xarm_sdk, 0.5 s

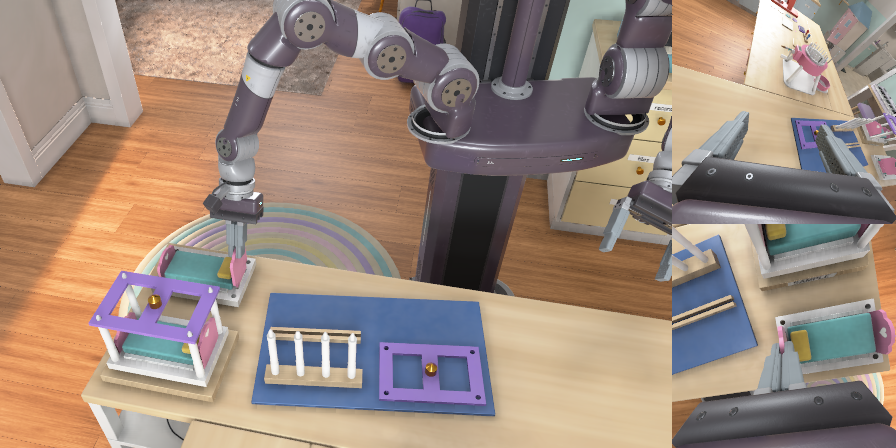R 220 -612 113, 33 -10 -94, -29 -96 0, 5. L 449 69 268, 67 -52 -53, -41 -85 32, 94. Base. Camera 1100 -484 1007, -72 6 -69, 8 100 0
right.set_servo_cartesian([220.1, -611.7, 112.9, -179.8, -20.4, -17.0])
right.set_gripper_position(43)
left.set_servo_cartesian([449.5, 69.2, 267.8, 148.6, -51.4, 0.0])
left.set_gripper_position(850)
base.move(0.0, 0.0, 0.0)

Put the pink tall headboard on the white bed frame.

right.set_servo_cartesian([220.4, -612.1, 108.9, -179.8, -20.4, -17.1])
right.set_gripper_position(0)
left.set_servo_cartesian([449.6, 69.3, 267.7, 148.6, -51.4, 0.0])
base.move(0.0, -0.1, 0.0)
